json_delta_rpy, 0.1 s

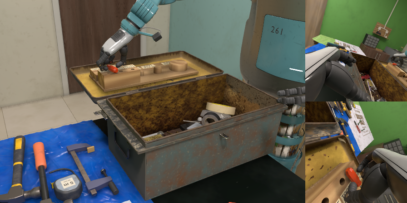R 575 -364 951, -1 -30 -95, 100 -1 0, 18, tips 17 24 106, 17 70 108, 6 43 74. L 377 159 1004, 1 -92 -39, -99 4 -12, 96, tips 15 12 123, 21 -106 124, 4 -106 125. Base. Camera 1090 452 1321, -58 -68 -45, -77 64 2

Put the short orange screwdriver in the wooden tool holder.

{"right": {"position": {"x": 0.0, "y": 1.2, "z": -0.6}, "rotation": {"roll": -0.7, "pitch": 0.0, "yaw": -0.1}, "grip": 0.19}}
